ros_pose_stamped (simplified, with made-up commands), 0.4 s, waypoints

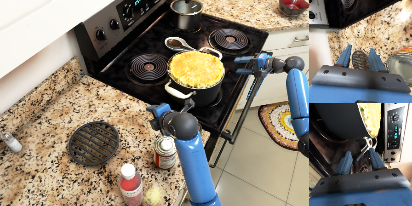R 635 -441 1181, 86 26 -44, 43 8 90, 48. L 640 66 1233, 73 -14 -67, -67 5 -74, 48. Camera 259 383 1908, 49 -41 -77, -65 -76 0
right_pose: {position: {x: 0.6347, y: -0.4411, z: 1.1806}, orientation: {x: 0.521, y: 0.668, z: 0.433, w: 0.307}}
right_gripper: {position: 0.0484}
left_pose: {position: {x: 0.6399, y: 0.0665, z: 1.2332}, orientation: {x: -0.607, y: 0.682, z: -0.322, w: 0.249}}
left_gripper: {position: 0.0480}

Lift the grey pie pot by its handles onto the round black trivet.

right_pose: {position: {x: 0.6704, y: -0.4778, z: 1.1942}, orientation: {x: 0.342, y: 0.758, z: 0.418, w: 0.365}}
left_pose: {position: {x: 0.6297, y: -0.0229, z: 1.2109}, orientation: {x: -0.427, y: 0.788, z: -0.318, w: 0.309}}
